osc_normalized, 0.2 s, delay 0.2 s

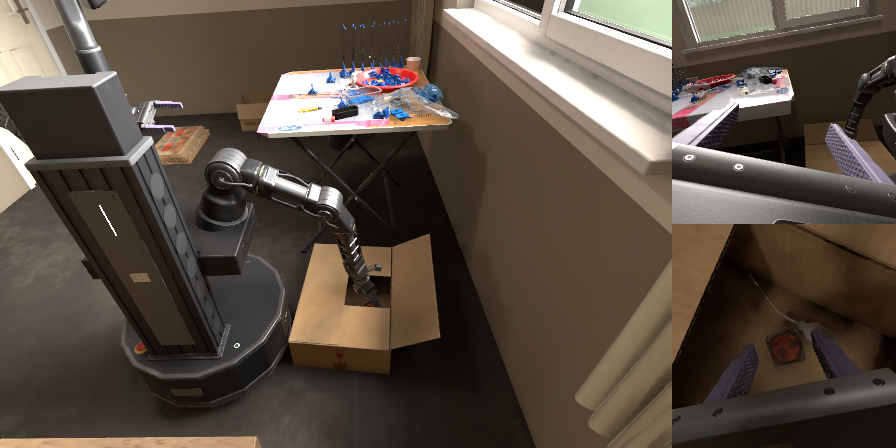R 147 -629 76, 12 -27 -96, -86 -51 4, 68. L 463 103 792, -1 -100 -7, -93 3 -38, 110. Camera -875 -563 1296, 78 5 -62, 1 -100 -6

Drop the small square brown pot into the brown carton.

[-0.005, 0.015, 0.243, -0.020, 0.001, -0.013, -0.23, 0.000, 0.000, 0.000, 0.000, 0.000, 0.000, -1.00]
